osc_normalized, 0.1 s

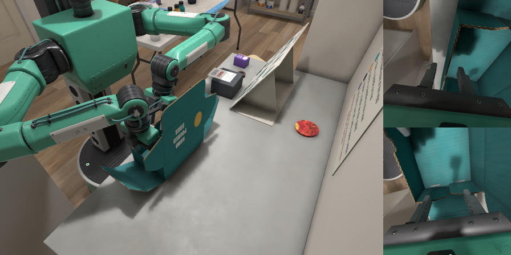R 563 -240 92, 1 1 -100, 100 -1 1, 68. L 495 -111 83, 1 -34 -94, 100 0 1, 43. Base. Camera 965 -535 689, -42 56 -71, 81 59 -1

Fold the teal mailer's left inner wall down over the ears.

[0.000, 0.000, 0.000, 0.000, 0.000, 0.000, -0.23, 0.028, 0.083, 0.079, 0.010, -0.058, -0.100, 0.15, 0.000, 0.000, 0.000]
